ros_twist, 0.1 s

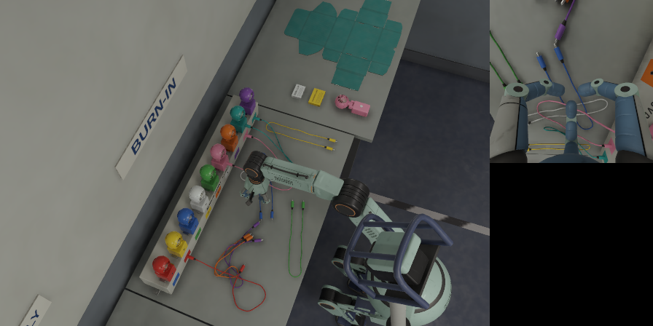R 556 -23 93, 0 2 -100, 90 -44 -2, 24, tips 0 -20 133, 17 10 132, -17 10 132. Base. Camera 211 709 1868, 22 -42 -88, -92 -40 -4

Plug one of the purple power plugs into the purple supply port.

twist: {linear: {x: -0.007, y: 0.045, z: -0.012}, angular: {x: -0.18, y: 0.06, z: 0.65}}
gripper: {position: 0.025}
thumb: {thumb_x: 0.000, thumb_y: 0.000, thumb_z: 0.000}
index: {index_x: 0.000, index_y: 0.000, index_z: 0.000}
middle: {middle_x: 0.000, middle_y: 0.000, middle_z: 0.000}
cmd_vel: {linear: {x: 0.000, y: 0.000}, angular: {z: 0.00}}
